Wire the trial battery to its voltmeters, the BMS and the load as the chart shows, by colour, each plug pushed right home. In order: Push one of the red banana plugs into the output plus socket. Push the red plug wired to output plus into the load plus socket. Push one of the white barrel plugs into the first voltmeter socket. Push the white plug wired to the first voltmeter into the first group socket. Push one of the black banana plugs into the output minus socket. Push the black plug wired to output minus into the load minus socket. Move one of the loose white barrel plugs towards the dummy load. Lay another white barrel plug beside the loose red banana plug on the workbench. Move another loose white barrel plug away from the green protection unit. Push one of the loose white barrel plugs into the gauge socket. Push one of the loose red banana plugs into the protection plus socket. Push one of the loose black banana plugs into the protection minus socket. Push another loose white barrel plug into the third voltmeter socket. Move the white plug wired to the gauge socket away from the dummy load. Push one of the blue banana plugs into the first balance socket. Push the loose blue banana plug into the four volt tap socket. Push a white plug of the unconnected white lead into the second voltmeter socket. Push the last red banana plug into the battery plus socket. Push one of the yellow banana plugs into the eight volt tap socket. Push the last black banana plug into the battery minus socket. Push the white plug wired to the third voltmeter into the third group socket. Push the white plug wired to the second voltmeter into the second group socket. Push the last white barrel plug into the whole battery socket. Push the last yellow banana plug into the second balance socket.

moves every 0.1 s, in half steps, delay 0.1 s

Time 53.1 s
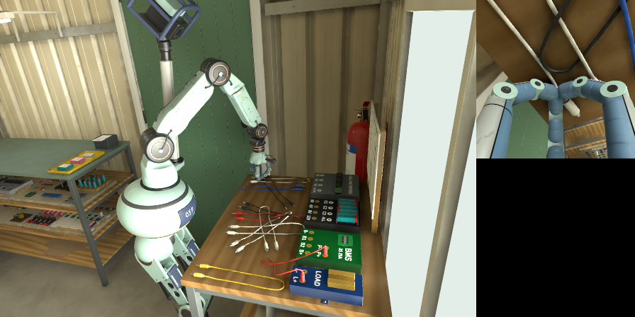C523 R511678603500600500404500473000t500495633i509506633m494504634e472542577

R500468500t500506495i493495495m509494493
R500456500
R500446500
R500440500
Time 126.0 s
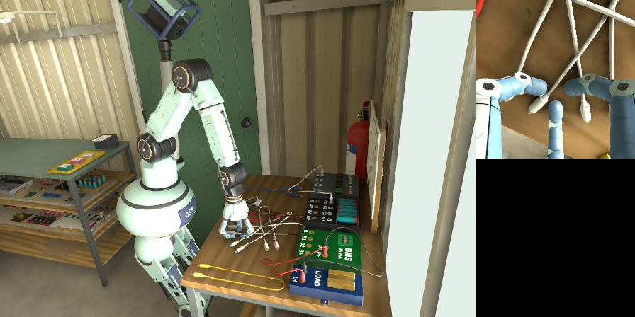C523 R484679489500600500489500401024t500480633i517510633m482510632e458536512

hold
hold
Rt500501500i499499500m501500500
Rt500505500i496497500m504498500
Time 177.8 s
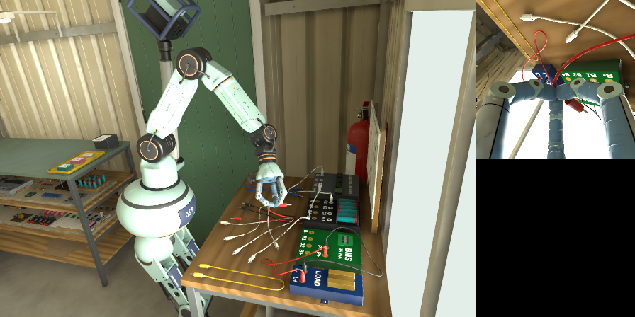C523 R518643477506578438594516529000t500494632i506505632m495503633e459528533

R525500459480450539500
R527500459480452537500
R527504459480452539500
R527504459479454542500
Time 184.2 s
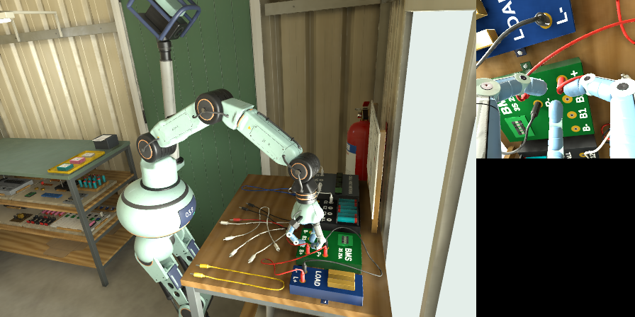C523 R539660448503599487457513589026t500479632i518511632m482511632e474559503

R482452530499512498500t500501500m501499500
R471446550501526498500i499499500
R468456555505544494500
R470472553507558494500
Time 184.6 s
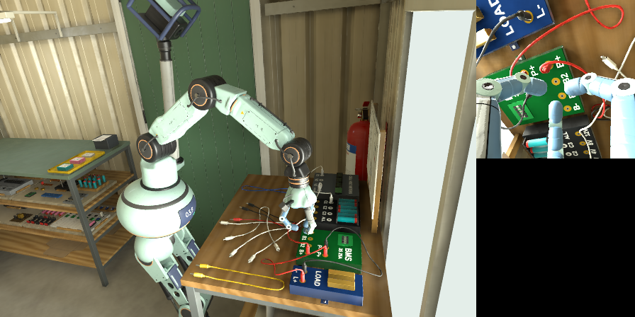C523 R534649457504599487475514596024t500480632i517510632m483510632e469546510

R471482550507566496500
R471486550505568496500
R471490550505566494500
R473492550505566494500
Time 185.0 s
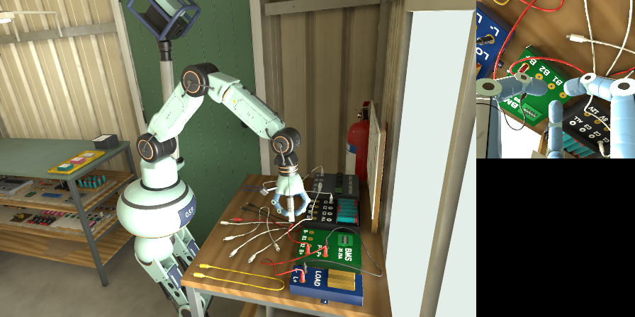C523 R528646468503599489526510596024t500480632i517510632m483510632e463538516

R472492548505566496500
R474494545505566496500
R474496545505566496500
R472496546505566496500
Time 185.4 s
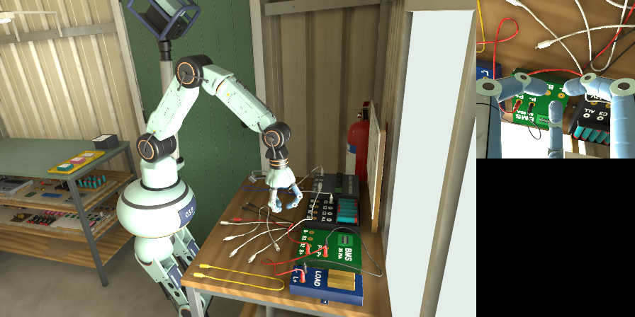C523 R522644479502600491570505571024t500480632i517510632m483510632e459532521

R474498545505566496500
R474498545503568497500
R474500545503568497500
R476500545503566497500
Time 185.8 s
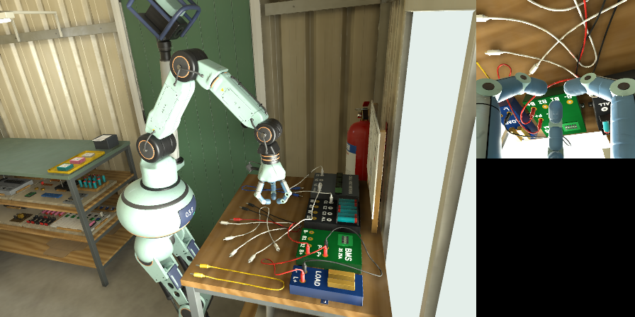C523 R517644488502600493594501534024t500480632i517510632m483510632e456528525

R476500545503566497500
R475502543503566497500
R475502543503568497500
R475502543503568497500
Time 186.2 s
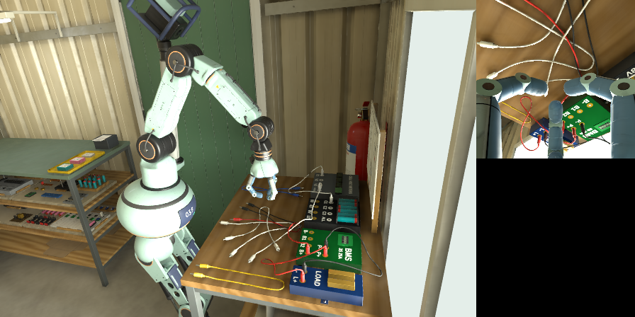C523 R510644499501600494597498478024t500480632i517510632m483510632e451524530

R475504541503568497500
R476504540504566499500
R476504540504566499500
R476504540503566497500
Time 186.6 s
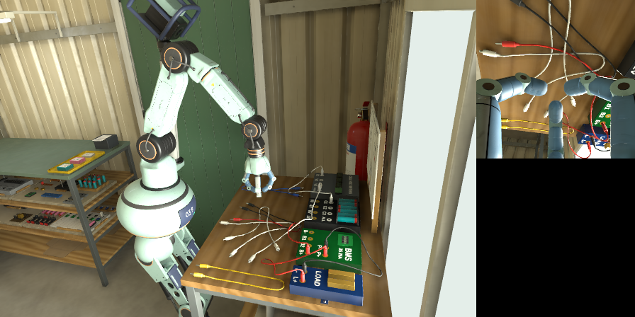C523 R505645508501600496574497432024t500480632i517510632m483510632e447521534

R476506540502566499500
R478506540502568499500
R480508537504568499500
R479508535504568499500
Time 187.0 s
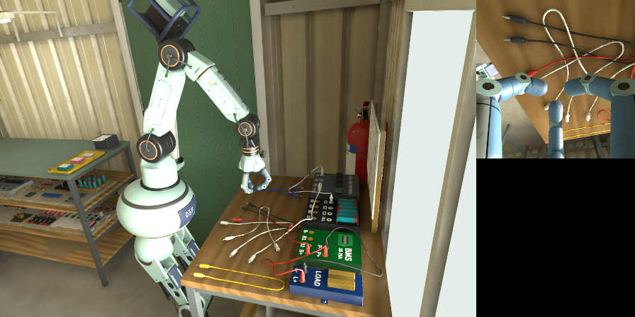C523 R500647517501600498531498405024t500480632i517510632m483510632e444519537

R480508533502566499500
R480510531502566499500
R482512530502568501500
R486510525502566501500
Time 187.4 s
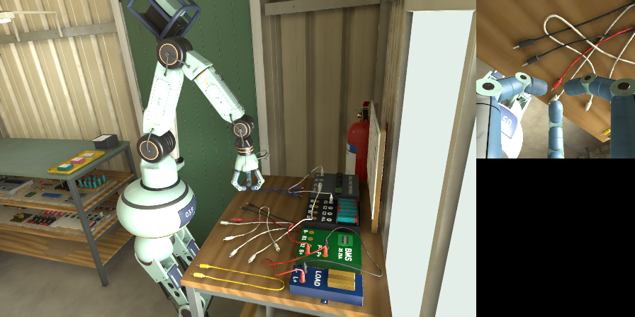C523 R496648523501600499487499401024t500480632i517510632m483510632e443519539

R489510518502560501500
R491510513500550500500
R496510507500536500500
R499506504500522500500
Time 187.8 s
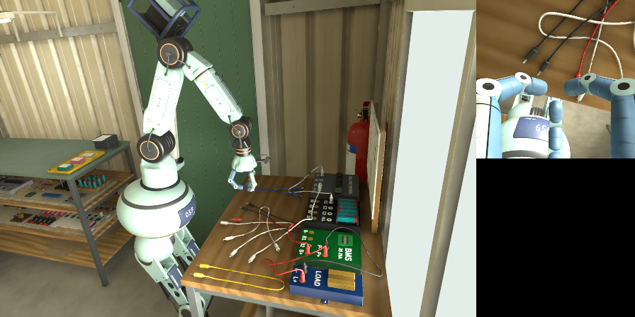C523 R494651527500600500445500416024t500480632i517510632m483510632e443519540

R500502500500510500500
hold
hold
hold
R501518502
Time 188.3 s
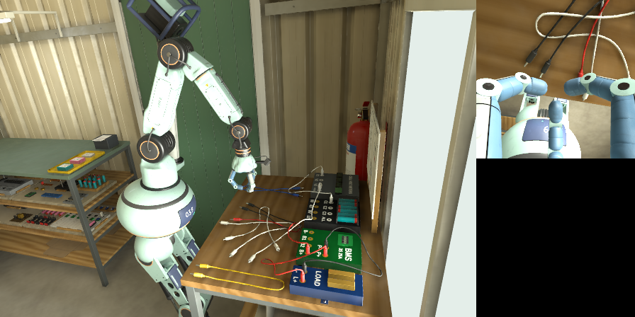C523 R494651527500600500442500419024t500480632i517510632m483510632e443519540

R501540502
R504562501500502500500
R505574503
R505576503
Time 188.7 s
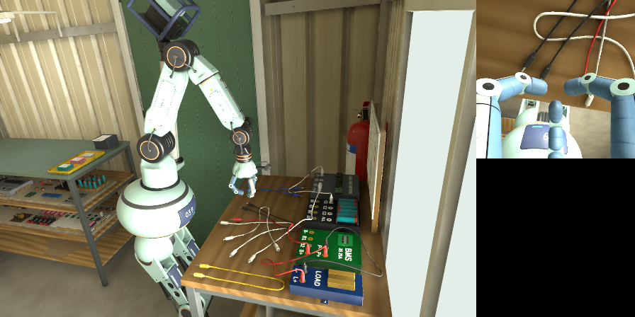C523 R495662527500600500441500419024t500480632i517510632m483510632e454525537

R502568501
R500558500
R500544500
R500530500
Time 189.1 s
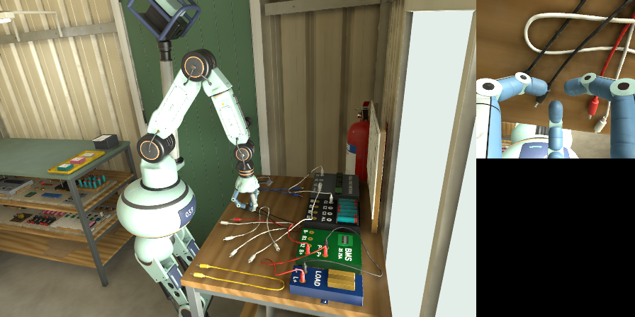C523 R495676528500600500441500419024t500480632i517510632m483510632e465533534

R500516500
R498506501
R498504501
R498504501
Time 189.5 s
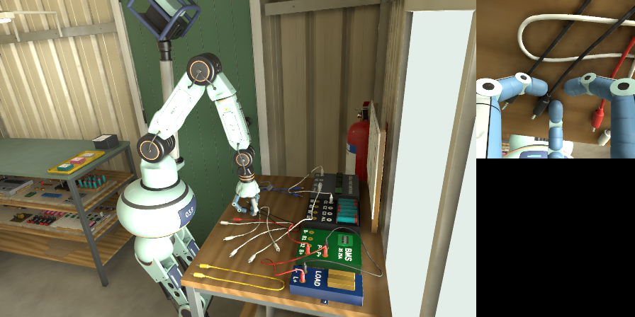C523 R495679528500600500441500419023t500481632i517510632m483510632e466534534

hold
Rt500499501
Rt500504501i496498500m504498500
R498502501499500502500
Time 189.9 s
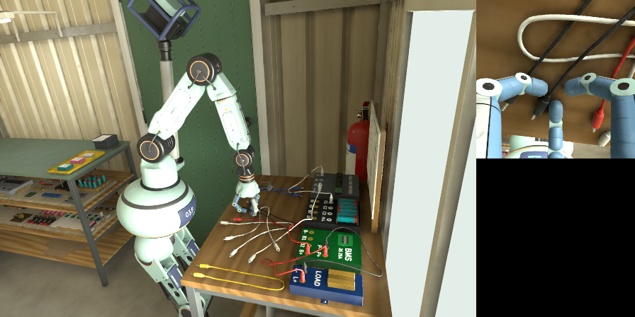C523 R496679528501600501441501420023t500481632i517510632m483510632e467534534

Rt500504500i496498500m504498500
Rt500504500i496498500m504497500
Rt500504500i496498500m504497500
Rt500504500i496497500m504497500
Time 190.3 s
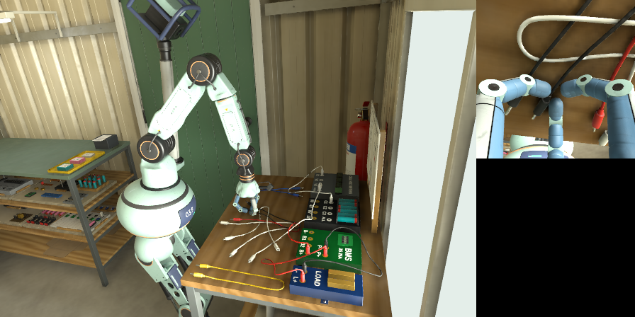C523 R496679528500600500440500420013t500486632i513507632m487508633e467534534

R498502501t500504500i496497500m504498500
Rt500504500i496497500m504497500
Rt500505500i495497499m505497499
Rt500500499i495497499m505497499
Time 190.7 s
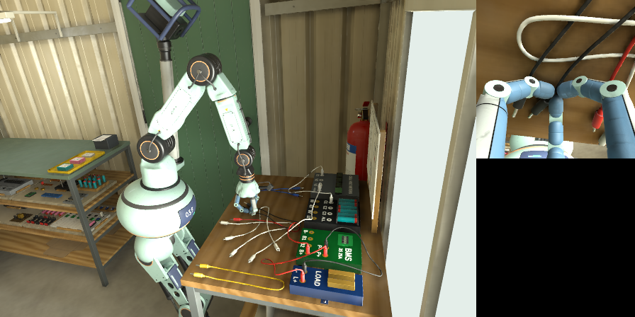C523 R495679528500600500440500420005t500490633i509505633m491506633e467534534

Rt500499499i499499499m506496499
hold
Rm505496499
Ri498499499m502498498
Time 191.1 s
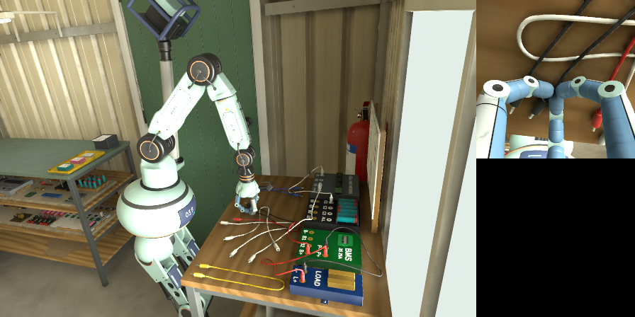C523 R495679528500600500441500420003t500488633i508504633m495504634e467534534

Rt500505497i493496495m506496494
Rt500509494i488494491m511493490
Rt500511492i486492488m513491487
R498496501t500510493i487493489
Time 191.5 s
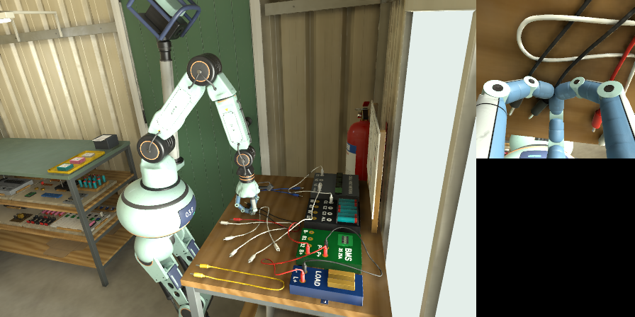C523 R495679528500600500441500420000t500489632i507504632m496503633e467534534

R498488501
R500478500t500507496i491496494m509494493
R500466500t500504497i494498496m506496495
R500454500
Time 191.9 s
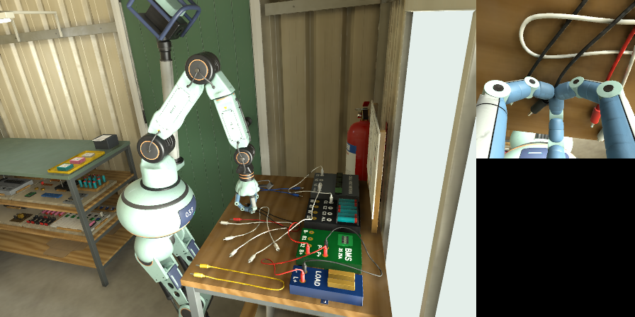C523 R495675528500600500441500420000t500489632i507503632m496503632e463531535

R500444500t500505497
R500440500
R500440500
R500452500
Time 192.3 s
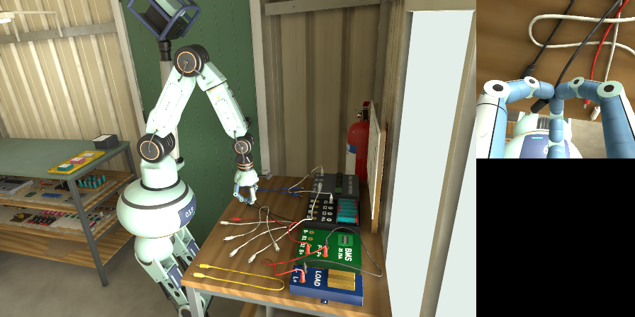C523 R495663528500600500441500420000t500489632i507504632m496503633e452523538

R502468499
R502484499m506495495
hold
hold
